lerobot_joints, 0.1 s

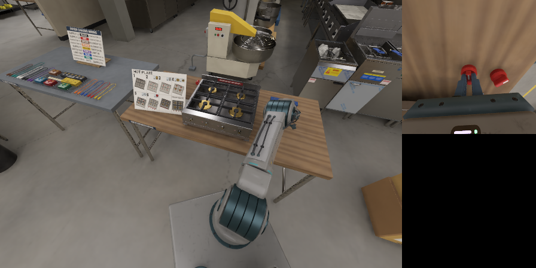R joints 41 77 -22 56 42 64 39, 504 -456 36, 11 28 -95, -93 36 -1, 11. Torso joints 602. Base. Head -14 52. Camera -3 132 847, 60 -15 -78, -24 -97 0
{"j1.pos": 41.4, "j2.pos": 77.4, "j3.pos": -21.7, "j4.pos": 55.5, "j5.pos": 41.9, "j6.pos": 64.0, "j7.pos": 39.2, "grip.pos": 10, "t1.pos": 602.1, "forward.pos": 0.0, "left.pos": 0.0, "turn_left.pos": 0.0, "pan.pos": -14.0, "tilt.pos": 51.7}

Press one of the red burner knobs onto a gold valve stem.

{"j1.pos": 41.0, "j2.pos": 76.1, "j3.pos": -22.2, "j4.pos": 56.8, "j5.pos": 42.2, "j6.pos": 64.2, "j7.pos": 38.6, "grip.pos": 0, "t1.pos": 603.1, "forward.pos": 0.0, "left.pos": 0.0, "turn_left.pos": 0.0, "pan.pos": -14.1, "tilt.pos": 51.7}
